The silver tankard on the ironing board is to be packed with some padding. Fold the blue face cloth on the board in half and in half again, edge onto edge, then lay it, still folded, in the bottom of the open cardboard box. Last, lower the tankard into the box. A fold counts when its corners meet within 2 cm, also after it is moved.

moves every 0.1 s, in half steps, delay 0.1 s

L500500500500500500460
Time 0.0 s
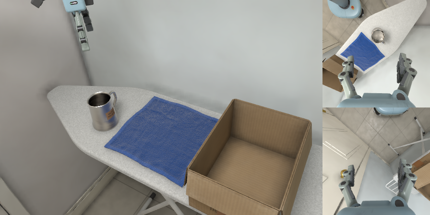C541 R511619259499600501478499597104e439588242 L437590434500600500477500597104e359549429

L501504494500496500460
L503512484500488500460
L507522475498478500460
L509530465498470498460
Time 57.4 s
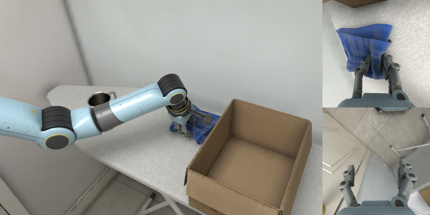C541 R512662259499600501478499597104e439632242 L509668414521595525440532427019e422621375

L505500505500500500491
L502500502500500500493
L500500500500500500493
L500500500500500498494
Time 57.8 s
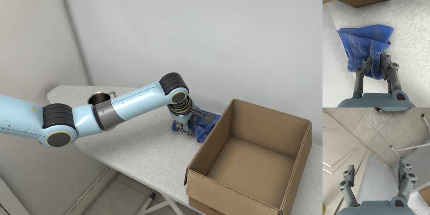C541 R512662259499600501478499597104e439632242 L510668415520595525440532427012e423619376

L500500500500500498494
L500502500500500500500
L500500500
hold
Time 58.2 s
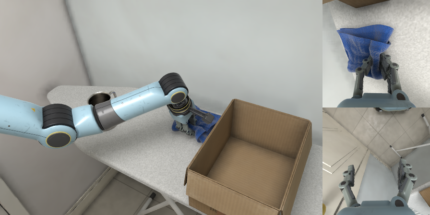C541 R512662259499600501478499597104e439632242 L510668415521595525440532427011e423619376

hold
hold
L503476505498500500500
L507450508498498502500
L510428512496498501500
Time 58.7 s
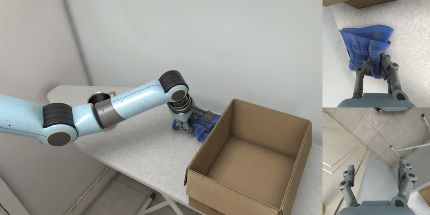C541 R512663259499600501478499597104e439632242 L511665415521595524440532426011e423619376

L511418515496498501500
L513410517495498503500
L513408517495498503500
L512408513496498501500
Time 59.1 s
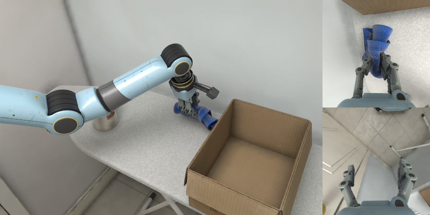C541 R512662259499600501478499597104e439632242 L513647418519596521441529425011e428612380

L508410510496498499500
L507408506496498499500
L508408502496498501500
L514406493496496501500
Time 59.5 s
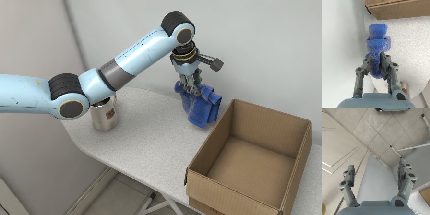C541 R512662259499600501478499597104e439632242 L515628420519596519442527423011e433602383

L520404484494496501500
L525400477494498499500
L529402471494498499500
L539414461492496498500
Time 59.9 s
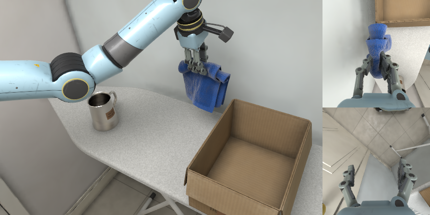C541 R512663259499600501478499597104e439632242 L519608417519597515443524421011e440588383

L551428451490496498500
L562450437489496494500
L570470429490496488500
L573488423494498482500
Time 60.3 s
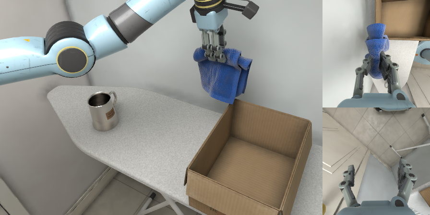C541 R512663259499600501478499597104e439632242 L531594405521597509446520418011e447567377

L576498422495498476500
L574514421496498472500
L568528428496498471500
L555552444499498477500
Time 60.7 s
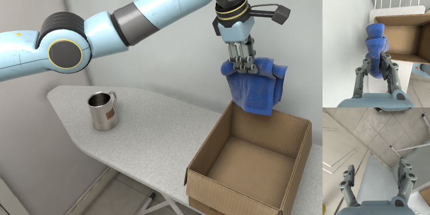C541 R512662259499600501478499597104e439632242 L546595389536593507450525417011e449559369

L541572462499498484500
L525586477500500490500
L515590489502500492500
L507586495
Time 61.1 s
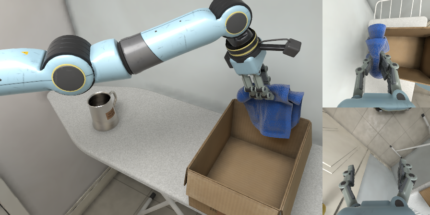C541 R512663259499600501478499597104e439632242 L554610382545589507453530417011e450569364

L502578498
L498568500501500496500
L496562497
L495558495
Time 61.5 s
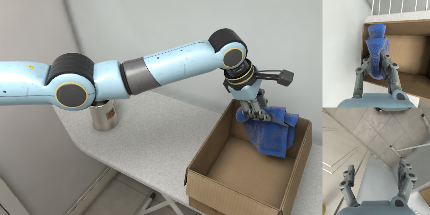C541 R512662259499600501478499597104e439632242 L554626381547588507453531417011e449578363

L492556488
L488554479498498502500
L483550472498498508500
L480546469498500510500
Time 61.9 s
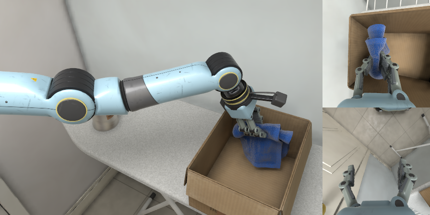C541 R512663259499600501478499597104e439632242 L552638378546589506454530417011e447586362

L478544467498500510500
L478548469498500510500
L478548469498500510500
L478546467496500507500
